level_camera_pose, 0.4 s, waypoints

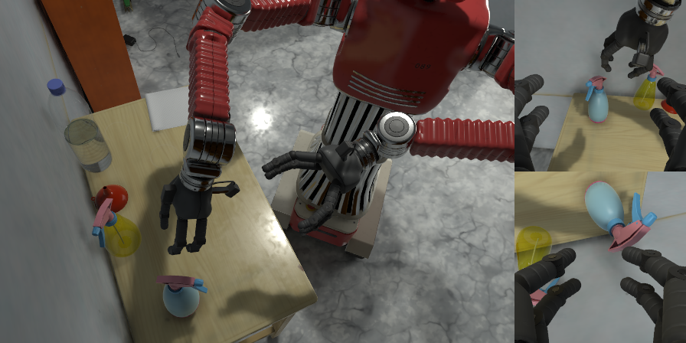R -112 743 281, -28 90 -33, 37 -22 -90, 45, tips 18 -32 147, 18 30 147, -18 30 147, -18 -30 147. L 96 666 329, -85 26 -46, -48 -1 88, 113, tips 18 65 147, 18 -65 147, -18 -65 147, -18 65 147. Camera 1750, 5 87 50, 100 -6 0
R472686320472590467537478410045t500500500i500500500m500500500r500500500 L524666332415526454452499588113t500500500i500500500m500500500r500500500

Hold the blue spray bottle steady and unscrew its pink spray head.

R476688312475589462541475413041t500503500i500499500m500499500r500501500 L517668330413520454453500588114
